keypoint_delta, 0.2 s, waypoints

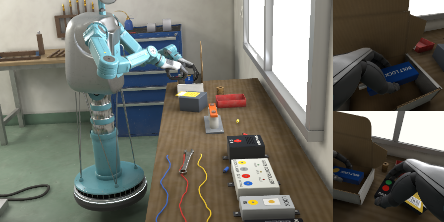R 22 569 2237, 18 85 50, 97 -8 -22, 61, tips 17 7 125, 21 80 125, 4 85 125. L 92 631 2410, 0 80 -60, -100 2 2, 44, tips 15 -17 124, 21 -76 125, 4 -76 125. Base. Camera 713, -2 32 95, 100 6 0

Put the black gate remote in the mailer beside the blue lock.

R499500500515498497487500503t500525497i499488498m501486497 L499551494518500498488501501t504473493i500517496m500510497 B500499500
